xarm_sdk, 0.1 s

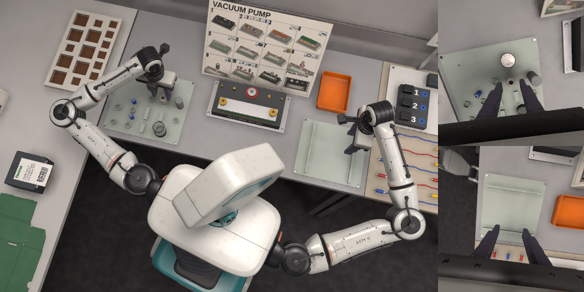R 489 -277 982, 0 0 -100, 98 22 0, 56. L 379 389 923, 0 0 -100, 18 -98 0, 43. Base. Camera -69 -76 2267, 26 14 -96, 45 -89 -1
right.set_servo_cartesian([489.5, -277.1, 982.4, -179.8, -0.1, 102.8])
right.set_gripper_position(374)
left.set_servo_cartesian([379.5, 389.2, 922.7, 180.0, 0.0, 10.7])
left.set_gripper_position(283)
base.move(0.0, 0.0, 0.0)

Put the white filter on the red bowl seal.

right.set_servo_cartesian([489.5, -277.0, 982.4, -179.8, -0.2, 102.8])
left.set_servo_cartesian([379.6, 389.1, 917.9, 180.0, 0.1, 10.6])
